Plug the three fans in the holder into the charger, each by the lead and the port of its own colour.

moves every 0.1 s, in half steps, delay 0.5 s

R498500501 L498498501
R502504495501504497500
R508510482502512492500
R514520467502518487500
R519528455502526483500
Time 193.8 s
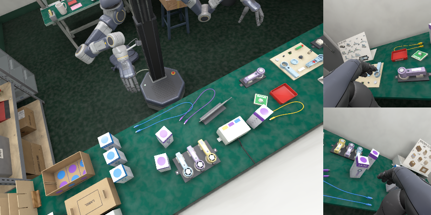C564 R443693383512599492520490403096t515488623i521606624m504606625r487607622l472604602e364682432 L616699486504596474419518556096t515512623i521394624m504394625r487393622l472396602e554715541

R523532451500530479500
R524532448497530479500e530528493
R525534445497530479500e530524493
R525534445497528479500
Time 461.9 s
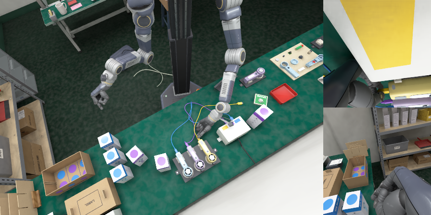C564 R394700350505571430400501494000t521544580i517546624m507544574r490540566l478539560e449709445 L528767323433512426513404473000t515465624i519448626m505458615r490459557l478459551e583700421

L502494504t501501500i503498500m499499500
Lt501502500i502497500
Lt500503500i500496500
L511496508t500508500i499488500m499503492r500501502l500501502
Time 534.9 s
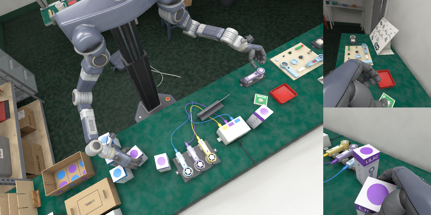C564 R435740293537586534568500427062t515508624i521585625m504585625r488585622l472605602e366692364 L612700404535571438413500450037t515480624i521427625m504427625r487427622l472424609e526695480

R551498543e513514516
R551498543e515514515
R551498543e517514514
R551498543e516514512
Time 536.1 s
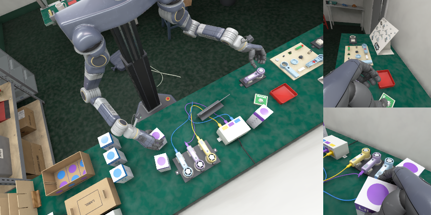C564 R467738318537586534568500427062t516508624i521585625m504585625r488585622l472605602e374700374 L612700404535570438413500450037t515480624i521427625m504427625r487427622l472424609e526695480

hold
Rt499506500i500496500m500499500
Rt500502500i500499500
Rt500499500i500501500m500501500r500501500
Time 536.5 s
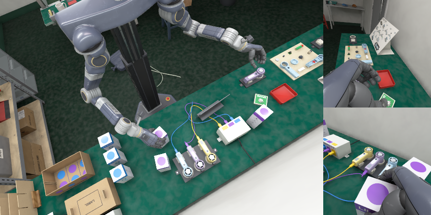C564 R469740320537586534568499427062t516508624i521585625m504585625r488585622l472605602e374700373 L612700404535571438413499450037t515480624i521427625m504427625r487427622l472424609e526695480

Rt500498500i500502500m500502500r500503500
Rt500497500i500504500m500504500r500504500
Rt500496500i500505500m500505500r500505500
Rt499489500i500511500m500511500r500511500
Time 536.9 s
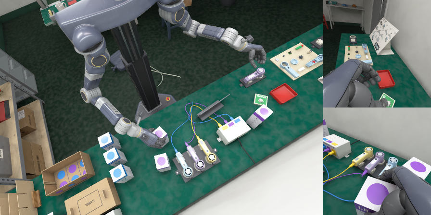C564 R469740320537586534568499427062t516508624i521585625m504585625r488585622l472605602e374700373 L612700405535570438413499450037t515480624i521427625m504427625r487427622l472424609e526695480

Rt499491500r500510500
hold
hold
R498496501
R496486497
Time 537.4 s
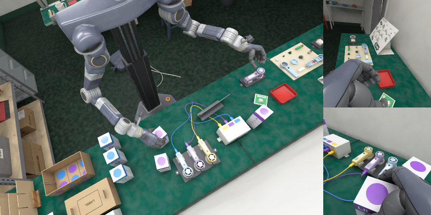C564 R469741320537586534568500427069t516504624i521589625m504589625r488589622l472605602e374700373 L612700404535570438413500450037t515480624i521427625m504427625r487427622l472424609e526695480

R493474495
R486460492l500498501
R484452488l500497502
R485454490l500496502
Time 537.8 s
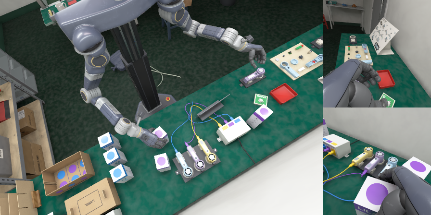C564 R469741320537586534568500427087t515495624i521598625m504598625r488598622l472605602e374700373 L612700404535570438413500450037t515480624i521427625m504427625r487427622l472424609e526695480

R487462493l500496502
R491472496
R494482497
R497490499l500499501
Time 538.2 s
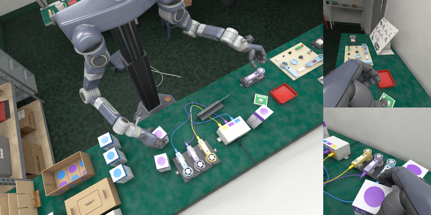C564 R468735318537586534568500427087t515495624i521598625m504598625r488598622l472604602e373699372 L612700404535570438413500450037t515480624i521427625m504427625r487427622l472424609e526695480

hold
hold
hold
hold
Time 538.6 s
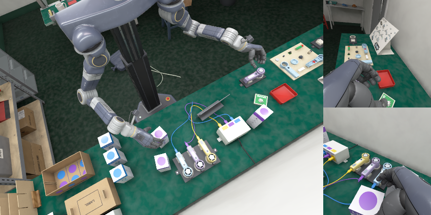C564 R465727316537586534568500427087t515495624i521598625m504598625r488598622l472599605e371697369 L612700404535570438413500450037t515480624i521427625m504427625r487427622l472424609e526695480

hold
R496500500
hold
R498500501
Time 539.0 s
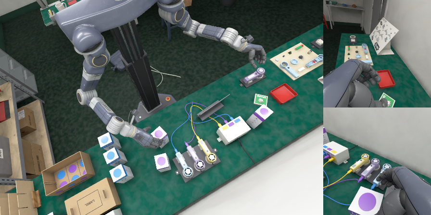C564 R465726316537586534568500427087t515495624i521598625m504598625r488598622l472598605e371697368 L612700404535570438413500450037t515480624i521427625m504427625r487427622l472424609e526695480

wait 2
R493494490500510500500
R483488477502518499500
R477480467501526497500
R474476460501532497500
R472474456499536498500
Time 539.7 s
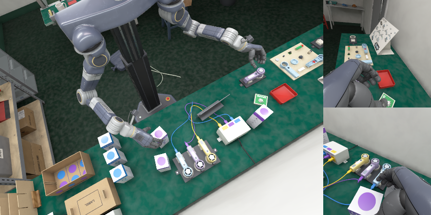C564 R465726316537586534568500427087t515495624i521598625m504598625r488598622l472598605e371697368 L612700404535570438413500450037t515480624i521427625m504427625r487427622l472424609e526695480

R470476457499536498500
R472474461499536498500
R470474462499536498500
R468474463499536498500e511506508
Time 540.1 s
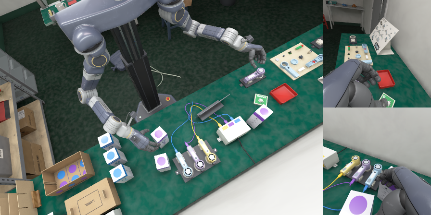C564 R462723310543586529556499417087t515495624i521598625m504598625r488598622l472598605e371698370 L612700404535570438413500450037t515480624i521427625m504427625r487427622l472424609e526695480

R466476466500536500500e512506505
R465476469498536501500e516510505
R463478470497536499500e516510505
R459478470499536498500e516510505
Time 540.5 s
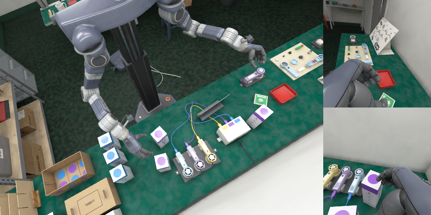C564 R456717300550585515531499405087t515495624i521598625m504598625r488598622l472598605e373700374 L612700404535570438413500450037t515480624i521427625m504427625r487427622l472424609e526695480

R455476472499536498500e515508503
R453478476499534498500
R448478476498534496500
R444478476498536496500
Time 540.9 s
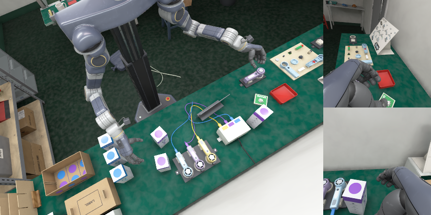C564 R448712291553585500504498400087t515495624i521598625m504598625r488598622l472598605e376702375 L612700404535571438413500450037t515480624i521427625m504427625r487427622l472424609e526695480

R439478476498536496500e520508503
R436478478497534495500e533514507
R431480478498534492500e541516508
R428480480497536490500e539514504
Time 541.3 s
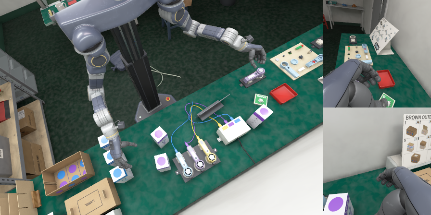C564 R438707284552584485477497403087t515495624i521598625m504598625r488598622l472598605e380703376 L612700404535570438413500450037t515480624i521427625m504427625r487427622l472424609e526695480

R423480480495536491500e520506498
R419480480495534491500
R413480479493534492500
R410484481493534492500e506500494
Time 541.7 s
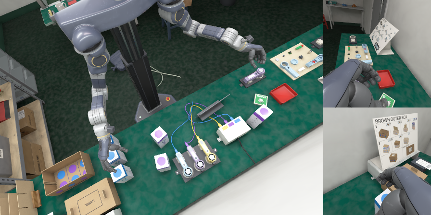C564 R425702279550581470451497413087t515495624i521598625m504598625r488598622l472598605e385706377 L612700404535570438413500450037t515480624i521427625m504427625r487427622l472424609e526695480

R412486484493534492500
R425490488494530494500
R439492492494524497500
R456496494495518498500
